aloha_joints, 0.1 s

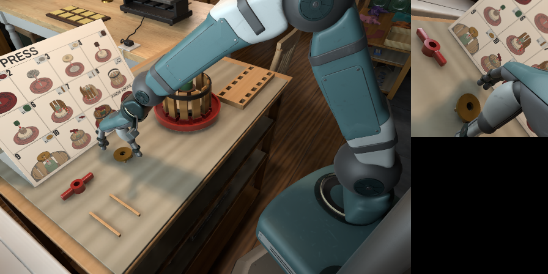R joints -38 24 109 10 0, 499 367 44, 0 0 -100, 78 62 0, 91, tips 15 -7 124, 24 98 125, 6 101 125. Torso joints 486. Base. Camera -62 453 572, 61 -40 -68, -54 -84 0
[-0.670, 0.419, 1.895, 0.180, -0.003, 0.95, 0.015, -0.007, 0.124, 0.024, 0.098, 0.125, 0.006, 0.101, 0.125, 0.486, 0.000, 0.000, 0.000]

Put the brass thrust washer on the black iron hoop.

[-0.670, 0.446, 1.905, 0.143, -0.003, 0.72, 0.015, 0.006, 0.124, 0.024, 0.087, 0.125, 0.006, 0.089, 0.125, 0.486, 0.000, 0.000, 0.000]
